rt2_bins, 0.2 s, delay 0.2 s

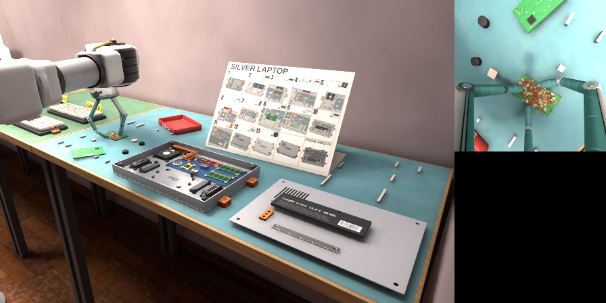R 601 163 1, -1 -14 -99, 5 99 -14, 47, tips 0 -25 183, 30 12 185, -30 12 186. Base. Camera -113 -816 418, 76 52 -39, 56 -83 -1

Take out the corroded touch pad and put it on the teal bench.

0 128 129 133 128 128 128 160 128 126 129 132 130 130 124 131 130 128 128 128
